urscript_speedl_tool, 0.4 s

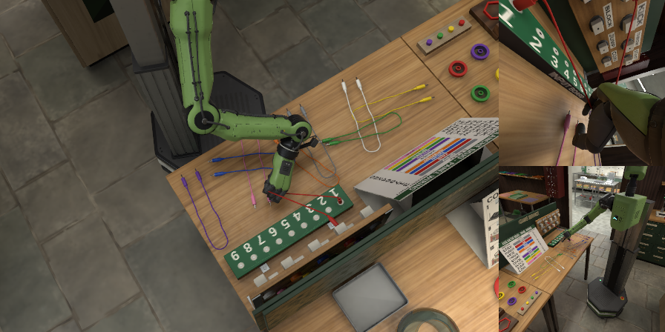R -36 1651 557, -53 83 -16, 3 -17 -99, 9, tips 18 30 107, 18 64 108, 6 43 74, -10 40 66. Base. Camera 2512, -5 93 36, 100 6 0

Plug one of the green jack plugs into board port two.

speedl(in_tool([0.005, 0.004, -0.007, 0.00, 0.00, 0.00]), a=5)
rq_move(231)
set_thumb([0.000, 0.000, 0.000])
set_index([0.000, 0.000, 0.000])
set_middle([-0.003, 0.004, 0.002])
set_ring([0.000, 0.000, 0.000])
set_base([0.000, 0.000, 0.000])
